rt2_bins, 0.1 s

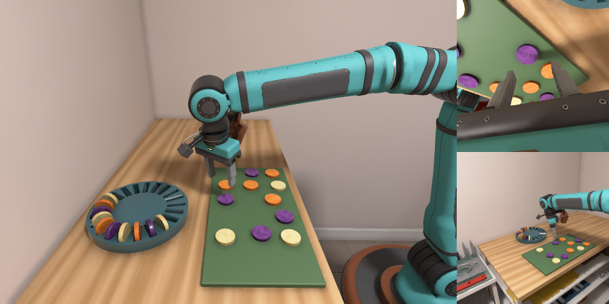R 741 -63 89, -12 -15 -98, 76 -65 0, 58. Base. Camera 757 516 455, -5 -89 -45, -100 5 1

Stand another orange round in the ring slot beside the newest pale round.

0 119 122 126 117 137 130 122 128 128 128
